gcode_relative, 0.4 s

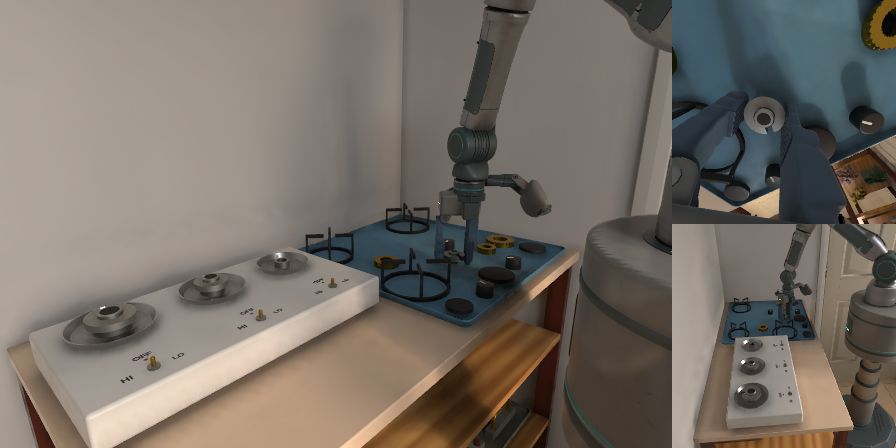R 509 -126 35, 0 0 -100, -63 -77 0, 44. Base. Camera -102 596 387, 81 -51 -28, -54 -84 -3

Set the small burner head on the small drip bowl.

G91 G1 X14.8 Y35.4 Z37.8 A-0.1 B0.0 C-14.8 S41.9
